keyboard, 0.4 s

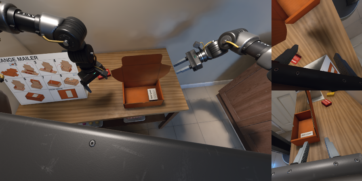R 245 503 440, -80 59 -9, -10 2 100, 46. L -209 508 335, 0 100 -1, -64 0 -77, 105. Base. Head 8 60. Camera 1476, 0 87 50, 100 0 0

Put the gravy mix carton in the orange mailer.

L> a22 f34 w80 e11 z3
